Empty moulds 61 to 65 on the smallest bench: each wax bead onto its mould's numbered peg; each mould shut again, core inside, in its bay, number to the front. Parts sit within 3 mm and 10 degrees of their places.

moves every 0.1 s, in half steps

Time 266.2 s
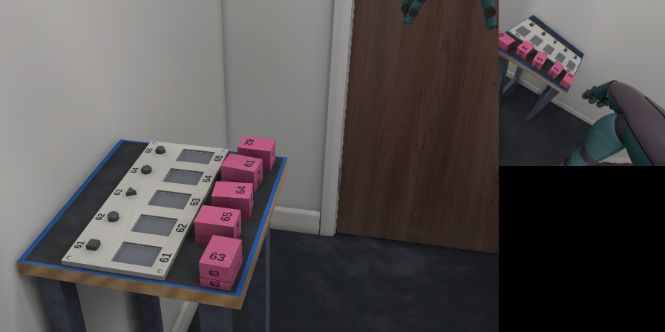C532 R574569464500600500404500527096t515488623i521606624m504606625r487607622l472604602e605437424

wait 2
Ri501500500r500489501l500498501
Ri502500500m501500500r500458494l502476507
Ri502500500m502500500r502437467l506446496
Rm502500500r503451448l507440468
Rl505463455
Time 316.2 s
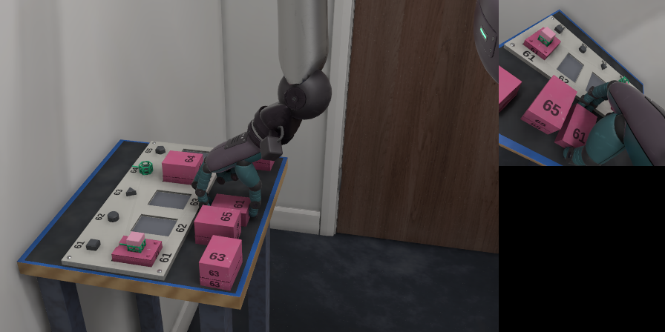C532 R490638442500600500402500522058t515507624i524580626m507580626r490543556l478542551e515501458

R504496500t500496500i500504500m500504500
R504488500t500494500i500509499m500509500r500499502l500499501
R502478500t500496500m500508500r500497503l501497503
R498460498t500501500m500505500r500499505l501498505
R492446492i500501500r500499504
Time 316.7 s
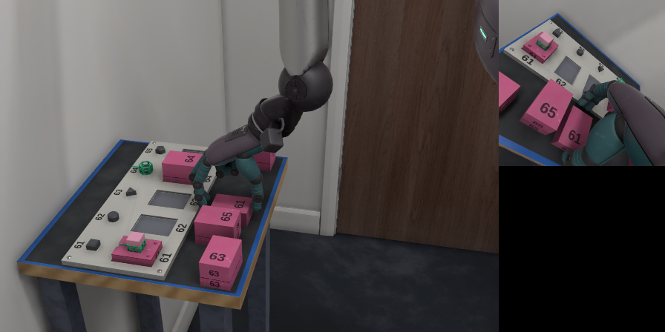C532 R490634442500600500402500522071t515503624i524589625m507589626r490541560l479539555e516498458

R474446480l500500502
R455456465t500506500i500493500m500494500r500499505l500500504
R431474447500500502500t500512500i500488500m500488500
R415488434t500512500i500488500m500488500
R405496426t500511500i500488500m500488500
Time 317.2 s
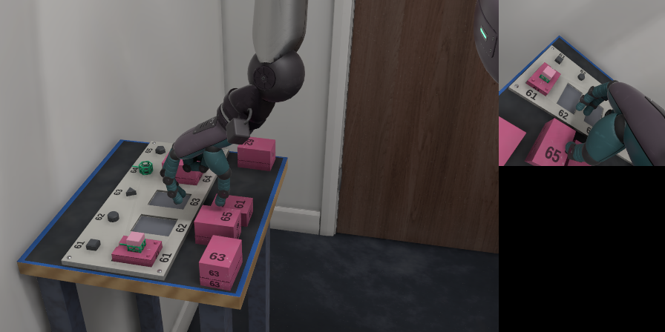C532 R479627434499600500402499522049t515514624i524578625m507579626r490540566l479539559e515490448

R403498424502500502500t500510500i500495500m500494500
R407498426502500504500t500508500i500495500m500494500e480512416
R417496432t500503500i500496500m500496500
R437496449i500499500m500498500
R457498467t500505499i500497500m500496499r500500499l500500499
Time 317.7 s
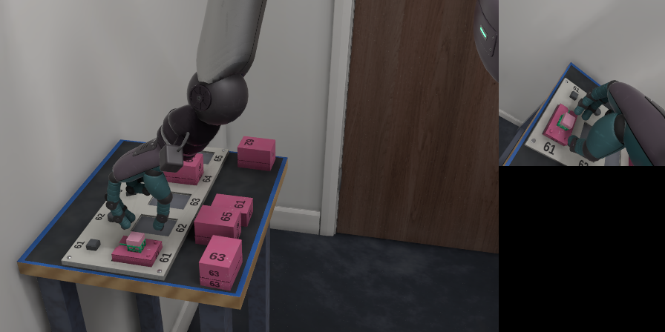C532 R459627418498600501403497522031t515523624i524570625m507569626r490540566l479539559e511492430

R478498484t500502500i500499500m500498500r500500501l501500500
Rm499500500r500500501l500500501
Rm500501500
Rt500499500m500501500
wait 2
R504510502
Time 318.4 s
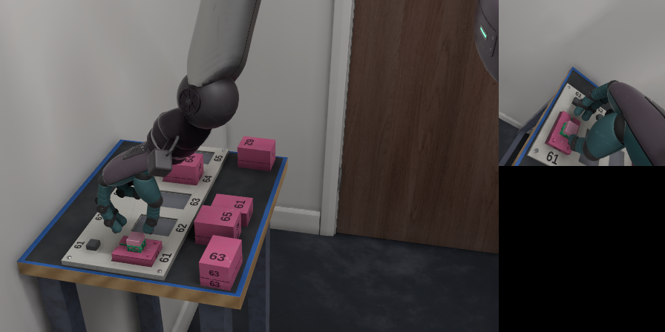C532 R457627417497600501403497522029t515525624i524568625m506568625r490540566l478539560e510493427

R504522504
R504534504
R502536504
R504530502
R502520502t500505500i500495500m500495500
